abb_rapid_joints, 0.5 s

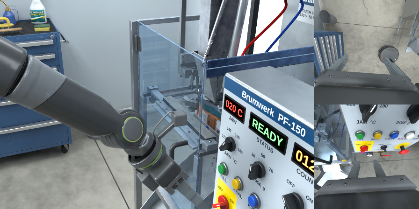R joints -36 111 99 -101 15 -157, 472 -611 133, 62 -12 -78, -1 -99 15, 40. L joints -48 145 31 -19 99 140, 470 640 422, 0 0 -100, 0 -100 0, 110. Torso joints 813. Camera 193 -1101 600, 35 83 -44, 92 -39 1
T_ROB_R: MoveAbsJ [-36.3,110.6,98.9,-101.2,14.8,-156.7], vmax, fine, tool0;
T_ROB_R: g_MoveTo 40.5;
T_ROB_L: MoveAbsJ [-48.1,145.3,31.0,-19.2,98.8,140.4], vmax, fine, tool0;
T_ROB_L: g_MoveTo 110.0;
Set_torso [813.3];

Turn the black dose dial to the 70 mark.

T_ROB_R: MoveAbsJ [-39.7,105.6,93.4,-122.6,-1.6,-140.1], vmax, fine, tool0;
T_ROB_L: MoveAbsJ [-47.8,145.3,31.3,-19.4,98.7,140.6], vmax, fine, tool0;
